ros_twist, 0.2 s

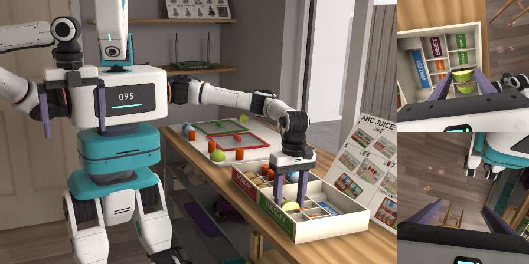R 316 -197 1098, 0 0 -100, 0 100 0, 128. L 546 356 846, -1 0 -100, -15 -99 0, 67. Base. Camera 1337 -389 1394, -84 46 -29, 48 88 0

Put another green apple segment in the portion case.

right_twist: {linear: {x: 0.000, y: 0.000, z: 0.000}, angular: {x: 0.00, y: 0.00, z: 0.00}}
right_gripper: {position: 0.128}
left_twist: {linear: {x: -0.001, y: -0.002, z: -0.043}, angular: {x: 0.00, y: 0.00, z: 0.00}}
left_gripper: {position: 0.064}
cmd_vel: {linear: {x: 0.000, y: 0.000}, angular: {z: 0.00}}
